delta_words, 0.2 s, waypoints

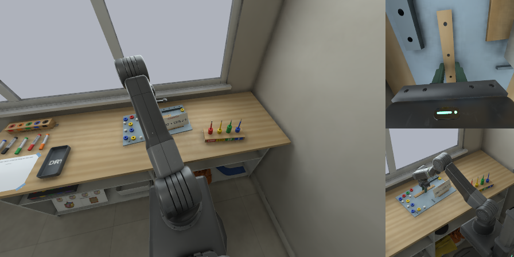R -267 743 747, 1 100 0, 30 0 -95, 25. Base. Head -11 49. Camera 764, 0 76 66, 100 0 0

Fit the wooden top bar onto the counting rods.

R left 1 up 7 away 1 close 25 B500500500
